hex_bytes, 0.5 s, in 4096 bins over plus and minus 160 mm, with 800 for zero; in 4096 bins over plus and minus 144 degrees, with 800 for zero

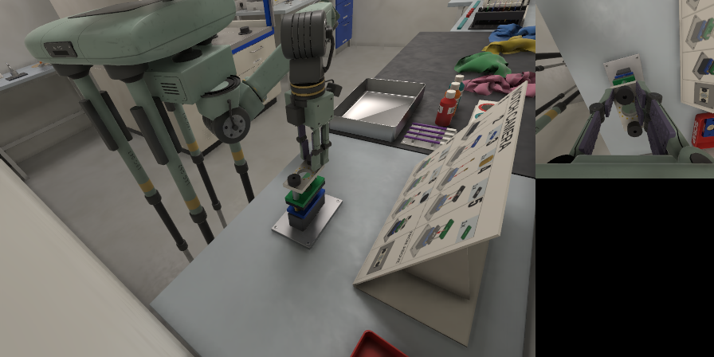R 43 363 494, 0 100 0, 62 0 -79, 34. Base. Camera 532, -10 64 76, 99 16 0

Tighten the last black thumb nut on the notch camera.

8028058018008007E5D03800800800
